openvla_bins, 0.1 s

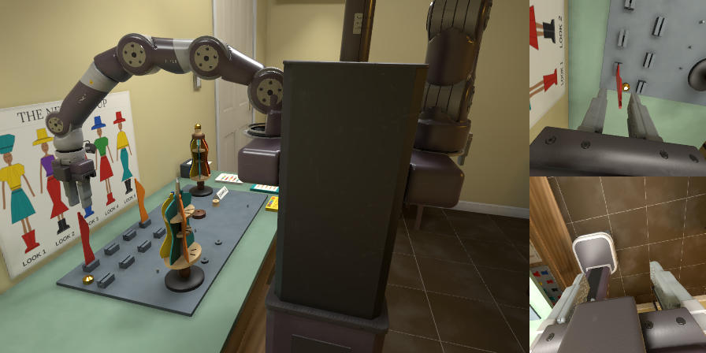R 526 -53 949, -2 94 35, 96 11 -24, 94. L -515 71 890, -2 94 35, 97 11 -23, 32. Base. Camera 621, 2 -94 -35

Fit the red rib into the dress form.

128 128 128 128 128 128 255 128 135 130 128 127 128 87 128 128 128
